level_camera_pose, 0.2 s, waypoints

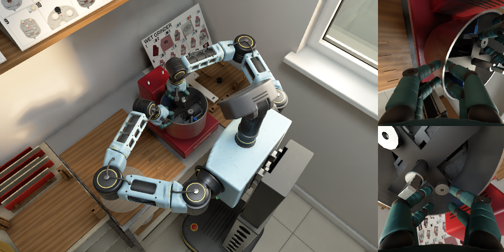R -45 1090 838, 0 98 19, -100 0 -3, 30, tips 18 -23 131, 19 23 131, -19 22 131, -19 -22 131. L -87 1099 705, 32 88 34, 61 -47 64, 0, tips 19 7 131, 19 -6 130, -19 -7 130, -19 7 130. Base. Camera 1311, 1 85 52, 100 -1 0
R489773459500598519400500497030t500500500i500500500m500500500r500500500 L478775426532588534561453564000t500500500i500500500m500500500r500500500 B500500500

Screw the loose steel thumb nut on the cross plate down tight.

R487773459493598517408500461030m500501500r500499500 L478774426533588534561453563000t500479488i499526484m499526485r499469478
